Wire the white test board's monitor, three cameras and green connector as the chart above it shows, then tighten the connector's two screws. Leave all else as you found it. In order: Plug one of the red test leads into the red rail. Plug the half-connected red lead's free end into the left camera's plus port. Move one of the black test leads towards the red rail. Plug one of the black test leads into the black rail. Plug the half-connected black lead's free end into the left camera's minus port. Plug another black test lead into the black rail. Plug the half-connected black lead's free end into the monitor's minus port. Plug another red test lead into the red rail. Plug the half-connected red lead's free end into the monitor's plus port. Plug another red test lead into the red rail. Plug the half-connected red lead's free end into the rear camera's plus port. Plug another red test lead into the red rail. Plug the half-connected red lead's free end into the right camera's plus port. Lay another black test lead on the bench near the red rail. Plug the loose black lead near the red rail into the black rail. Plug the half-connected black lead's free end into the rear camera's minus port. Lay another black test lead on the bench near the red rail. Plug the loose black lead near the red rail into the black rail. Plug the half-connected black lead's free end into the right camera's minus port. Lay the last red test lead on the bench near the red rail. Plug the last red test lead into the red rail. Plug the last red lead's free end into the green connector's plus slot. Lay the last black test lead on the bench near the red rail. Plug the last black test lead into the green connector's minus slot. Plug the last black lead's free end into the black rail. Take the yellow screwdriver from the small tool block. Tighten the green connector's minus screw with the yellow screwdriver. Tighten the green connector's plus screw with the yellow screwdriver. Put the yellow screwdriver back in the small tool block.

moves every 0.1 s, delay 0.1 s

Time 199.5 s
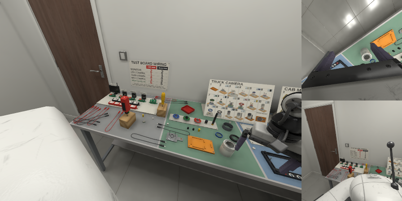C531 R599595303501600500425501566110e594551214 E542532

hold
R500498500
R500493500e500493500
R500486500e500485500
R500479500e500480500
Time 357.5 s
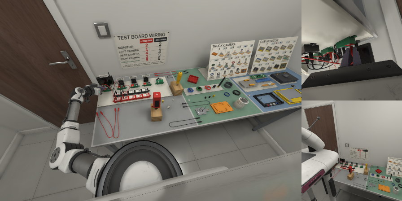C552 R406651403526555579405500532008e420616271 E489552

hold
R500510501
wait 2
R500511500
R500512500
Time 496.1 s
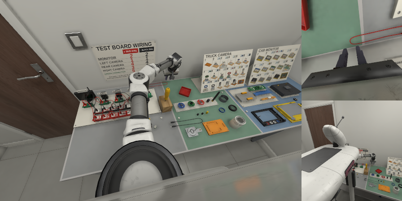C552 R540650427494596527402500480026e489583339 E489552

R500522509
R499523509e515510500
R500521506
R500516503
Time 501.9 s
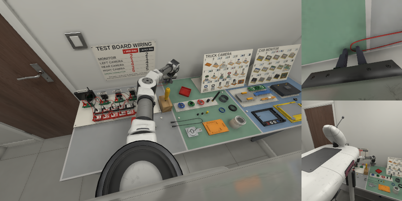C552 R540663431494596527402500480026e498591339 E489552

hold
hold
R500502500500500500474
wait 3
R500501500
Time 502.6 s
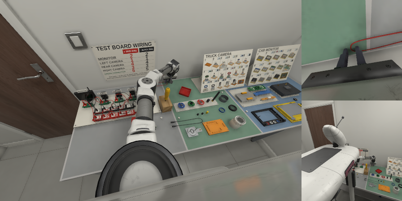C552 R541663431495596527402500480016e497591339 E489552

hold
hold
hold
hold
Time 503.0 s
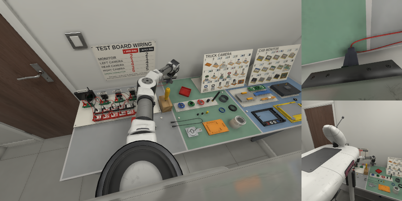C552 R540663431494596527402500480000e497591339 E489552

hold
R500501500500500500526
hold
hold
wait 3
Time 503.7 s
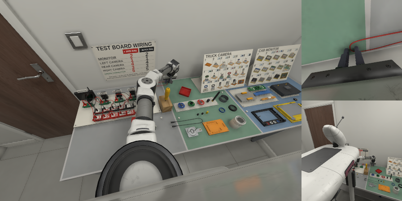C552 R540663431494596527402500480025e497591339 E489552

hold
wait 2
R502493498
R502484495
R501475494
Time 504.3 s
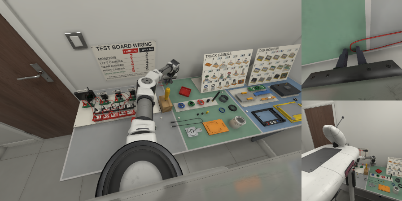C552 R541661430494596527402500480026e495589339 E489552

R501473493
R501476494
R501483495
R501491497
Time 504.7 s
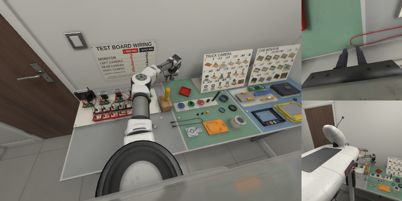C552 R541652427494596528402500480026e491585339 E489552

R500497499e499495500
hold
hold
R500508503497500499500
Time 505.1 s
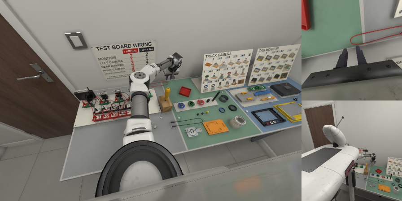C552 R541649427494596527402500480026e490583339 E489552

R499516507495500499497
R499522508494500499500
R498523508494500499500
R499521505496500500500
